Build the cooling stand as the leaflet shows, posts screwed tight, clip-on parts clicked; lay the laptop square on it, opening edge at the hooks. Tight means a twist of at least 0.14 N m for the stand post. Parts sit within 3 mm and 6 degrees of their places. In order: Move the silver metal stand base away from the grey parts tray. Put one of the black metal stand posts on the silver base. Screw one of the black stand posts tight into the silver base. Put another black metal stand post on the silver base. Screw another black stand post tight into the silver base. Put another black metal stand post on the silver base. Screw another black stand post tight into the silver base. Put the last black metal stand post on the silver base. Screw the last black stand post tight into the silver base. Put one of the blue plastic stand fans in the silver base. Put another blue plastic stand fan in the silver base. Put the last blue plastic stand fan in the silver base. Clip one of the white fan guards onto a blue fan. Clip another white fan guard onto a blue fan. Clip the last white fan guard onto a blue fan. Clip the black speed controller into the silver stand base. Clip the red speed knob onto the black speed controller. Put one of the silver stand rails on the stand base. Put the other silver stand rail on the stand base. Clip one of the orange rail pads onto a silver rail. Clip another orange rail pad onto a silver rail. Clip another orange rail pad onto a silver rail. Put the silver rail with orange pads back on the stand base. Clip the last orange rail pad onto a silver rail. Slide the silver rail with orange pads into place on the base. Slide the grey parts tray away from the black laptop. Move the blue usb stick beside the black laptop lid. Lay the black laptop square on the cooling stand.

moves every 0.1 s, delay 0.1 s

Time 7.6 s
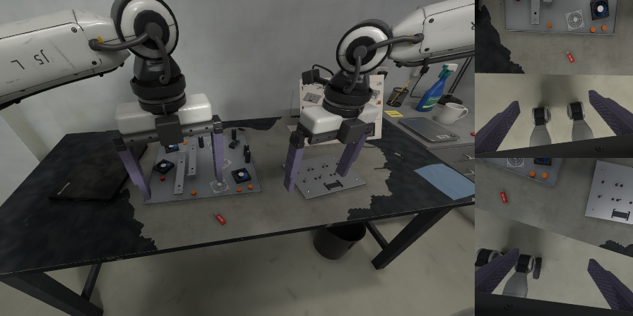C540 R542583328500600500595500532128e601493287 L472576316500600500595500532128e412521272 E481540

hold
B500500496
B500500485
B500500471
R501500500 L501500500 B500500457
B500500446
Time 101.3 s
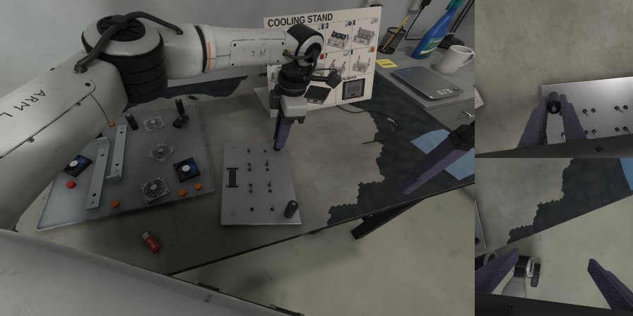C551 R590579290500600500597500475128e617489223 L529609349500600500488500401022e463532314 E515552

L500500500500555500500
L500500500500555500500
L500500500500555500500
L500500500500556500500
L500500500500556500500
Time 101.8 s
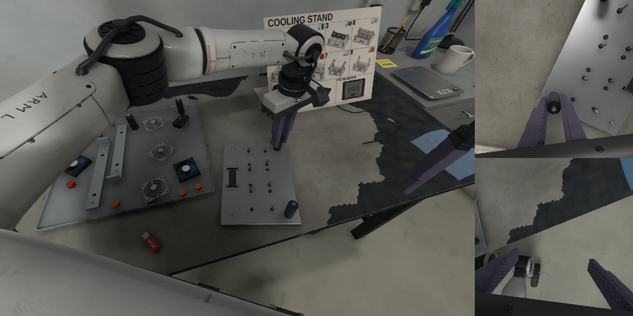C551 R590579290500600500597500475128e617489223 L529609349499600500407500463022e463534314 E515552

L500500500500555500500
L500500500500555500500
L500500500500556500500
L500501500500556500500
L500501500500555500500
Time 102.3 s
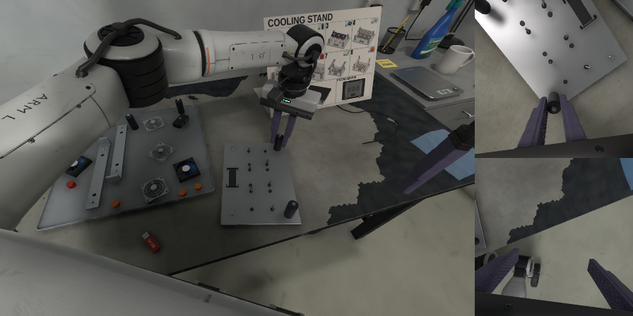C551 R590579290500600500597500475128e617489223 L529609349500600500423500564022e463534314 E515552

L499501500500555500500
L499501500500556500500
L500501500500556500500
L500501500500555500500
L499501500500555500500
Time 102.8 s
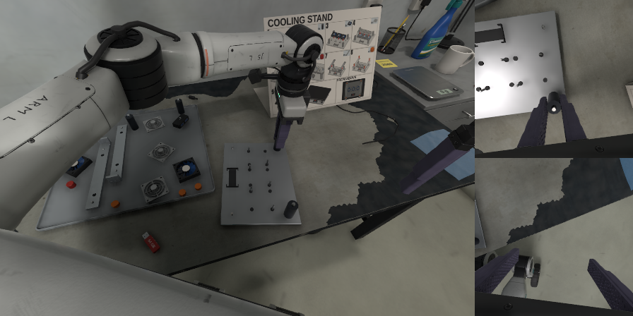C551 R590579290500600500597500475128e617489223 L529609349500600500519500598022e462535314 E515552

L499501500500556500500
L499501500500556500500
L500501500500555500500
L500501500500555500500
L500501500500556500500
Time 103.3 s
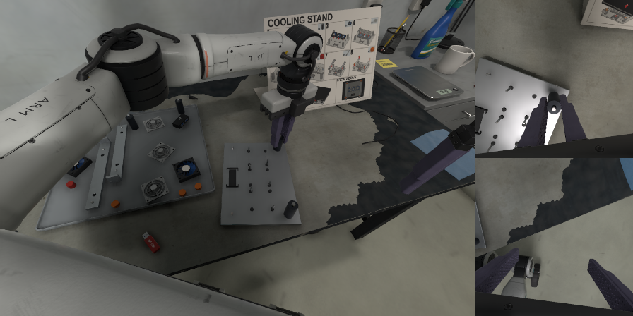C551 R590579290500600500597500475128e617489223 L529609349501600500595500530022e462536314 E515552

L500501500500556500500
L500501500500556500500
L500501500500557500500
L500501500500545500500
L500500500500522499500
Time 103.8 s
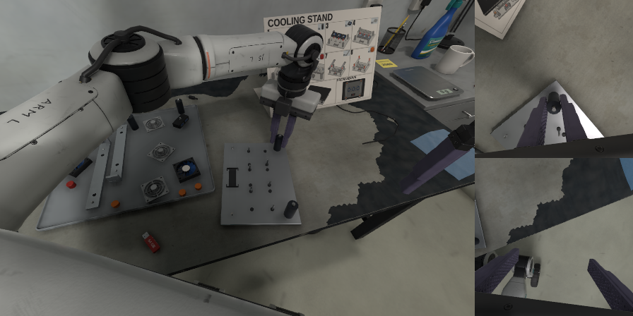C551 R590579290500600500597500475128e617489223 L529610349500600499578500438023e463537314 E515552

hold
hold
L500500501500501500515
hold
hold
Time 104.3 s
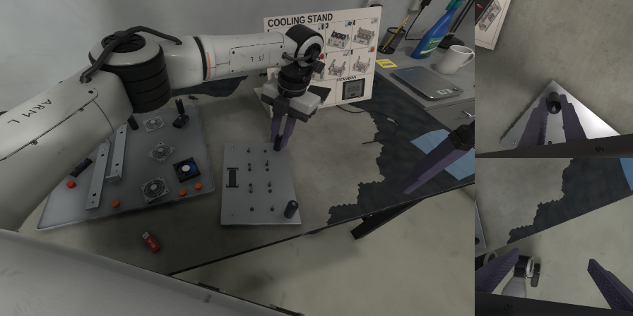C551 R590579290500600500597500475128e617489223 L529610349500600499575500434022e463537314 E515552

hold
L500500500
hold
L500498500
L499486500500498500500
L497472500500495500500
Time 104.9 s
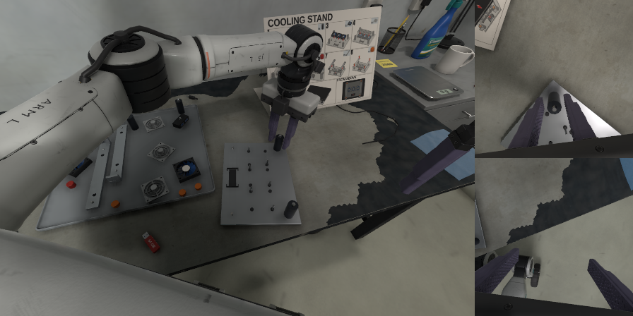C551 R590579290500600500597500475128e617489223 L528609349500600499575500434037e462535314 E515552

L486464503500489500500
L473465506500482500500
L460477509500476500500
L452491510499473500500e454490505
L449498511499471500500
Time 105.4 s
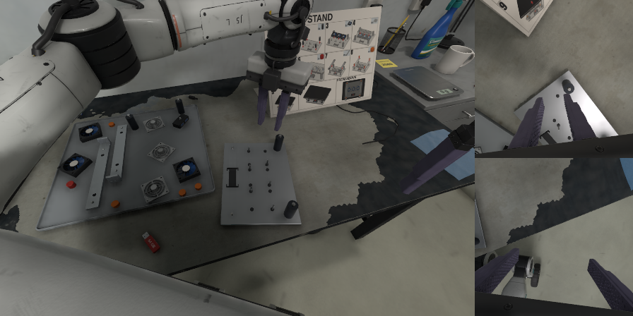C551 R590579290500600500597500475128e617489223 L514593353500600500592500461037e445527317 E515552

L449499511500469500500
L450500510499468500500
L452501510499467500500
L454501510499467501500
L454500510499468501500
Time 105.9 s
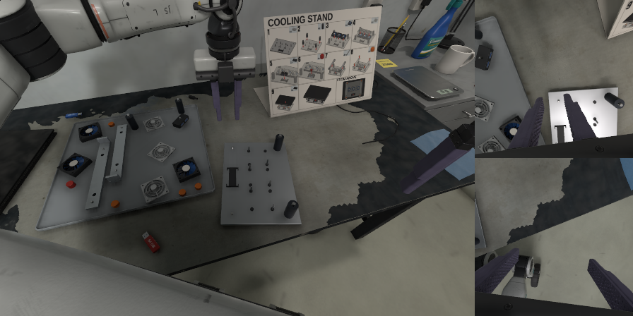C551 R590579290500600500597500475128e617489223 L487592358501600500598499522037e422526315 E515552

L455500510500468501500
L455500510500468500500
L455500510500468500500
L455500510500467501500
L454499510500467501500
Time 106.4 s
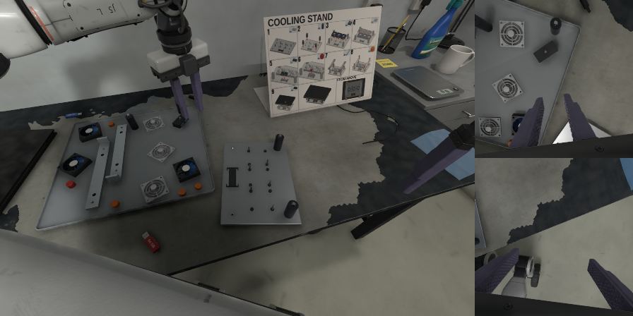C551 R590579290500600500597500475128e617489223 L461593364501600500566499575037e406527310 E515552

L453499510500468500500
L451500511500468500500e480499489
L449501511500469500500e482497489
L448500511500471500500e484500490
L448500511500473501500
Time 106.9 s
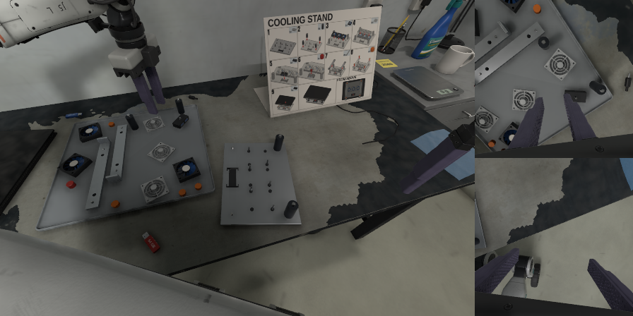C551 R590579290500600500597500475128e617489223 L433592370501600500510500600037e395526304 E515552

L450502511500476501500
L454506510500481500500
L471513506500488500500
L489518503500494501500
L498513501
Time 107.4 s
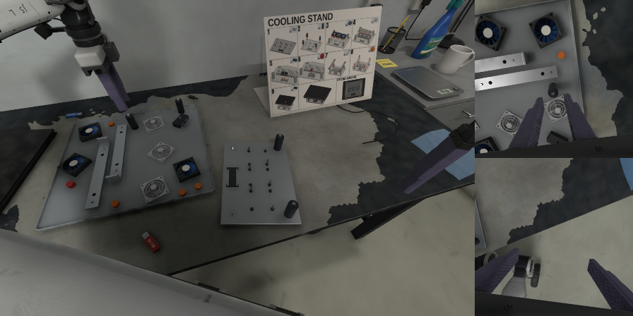C551 R590579290500600500597500475128e617489223 L412596374501600500474501597037e392530302 E515552

hold
hold
hold
L501505499500493500500
L501510497501486500500
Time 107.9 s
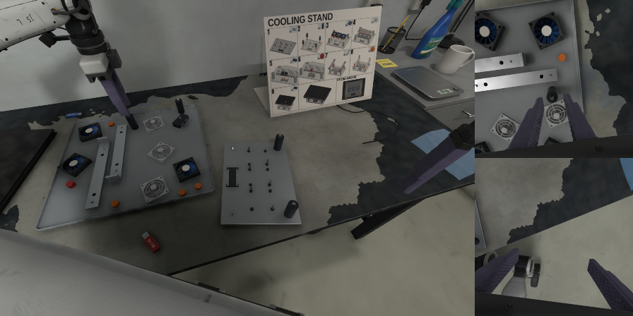C551 R590579290500600500597500475128e617489223 L411599374500600500471500596037e392530302 E515552

L500516497501484500500
L500519499500484499500
L500520500500490499500
L500518500500497500500
L500511500
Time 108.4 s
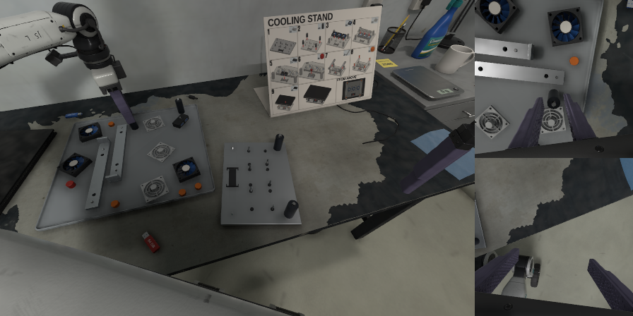C551 R590579290500600500597500475128e617489223 L411608373500600500449500586037e391534301 E515552

hold
L500500500
hold
L500500500500500500462
hold
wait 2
